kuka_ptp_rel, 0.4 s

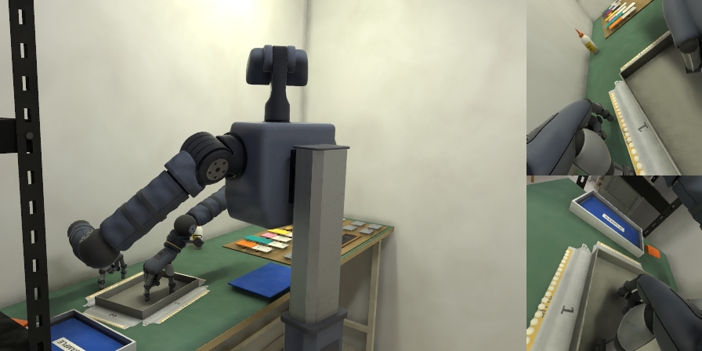R joints 66 -3 -111 85 59 -33 12, 335 205 18, 0 1 -100, -1 100 1, 49, tips 15 1 125, 15 87 126, 7 43 72, -10 40 64, -21 39 57. L joints 25 44 -33 80 83 -63 -63, 517 270 18, 2 -3 -100, -36 93 -3, 53, tips 14 -1 124, 15 -94 125, 6 -43 75, -10 -40 67, -22 -39 60. Torso joints 826. Base. Camera -765 835 583, 71 -69 -15, -69 -72 3

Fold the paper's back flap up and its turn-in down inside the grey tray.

R: PTP_REL {A1 0.02, A2 -0.08, A3 -0.02, A4 -0.12, A5 0.14, A6 0.03, A7 -0.08}
R: GRIP(28.9)
R: SET_thumb({thumb_x -1.2, thumb_y -4.0, thumb_z 0.4})
R: SET_index({index_x -0.6, index_y 6.6, index_z 0.6})
R: SET_middle({middle_x -0.4, middle_y 0.1, middle_z -4.8})
R: SET_ring({ring_x 0.2, ring_y 0.1, ring_z -4.3})
R: SET_little({little_x 0.6, little_y 1.1, little_z -2.4})
L: PTP_REL {A1 2.62, A2 0.43, A3 -4.48, A4 4.37, A5 -8.68, A6 -2.81, A7 11.33}
L: GRIP(52.3)
